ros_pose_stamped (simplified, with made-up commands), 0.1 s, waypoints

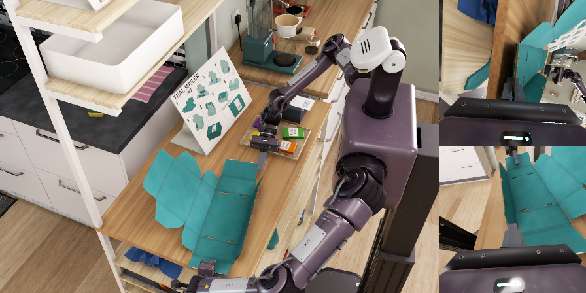R 403 -189 74, 2 80 -60, 99 -9 -8, 0. L 482 234 17, 6 -87 -50, 0 -50 87, 2. Base. Camera 176 1000 1374, 22 -68 -70, -96 -27 -5
right_pose: {position: {x: 0.4030, y: -0.1888, z: 0.0740}, orientation: {x: -0.673, y: -0.589, z: -0.305, w: 0.328}}
right_gripper: {position: 0.0000}
left_pose: {position: {x: 0.4820, y: 0.2341, z: 0.0169}, orientation: {x: 0.865, y: 0.018, z: 0.027, w: 0.501}}
left_gripper: {position: 0.0024}
base: {forward: 0.0000, left: 0.0000, turn_left: 0.000}

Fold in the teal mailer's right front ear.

right_pose: {position: {x: 0.3714, y: -0.1872, z: 0.0340}, orientation: {x: -0.734, y: -0.558, z: -0.237, w: 0.304}}
left_pose: {position: {x: 0.4817, y: 0.2336, z: 0.0168}, orientation: {x: 0.865, y: 0.020, z: 0.021, w: 0.501}}
left_gripper: {position: 0.0005}
